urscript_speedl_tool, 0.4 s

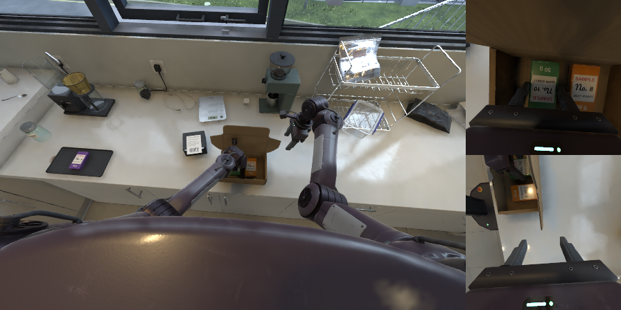R 248 647 441, -17 99 0, 7 1 100, 67. L 11 810 395, 2 97 26, 100 0 -8, 57. Base. Camera 839, 0 87 49, 100 0 0

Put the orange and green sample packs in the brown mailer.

speedl(in_tool([0.000, 0.000, 0.000, 0.00, 0.00, 0.00]), a=5) # right
rq_move(99) # right
speedl(in_tool([0.001, -0.002, 0.000, 0.01, 0.00, -0.01]), a=5) # left
rq_move(88) # left
set_base([0.000, 0.000, 0.000])
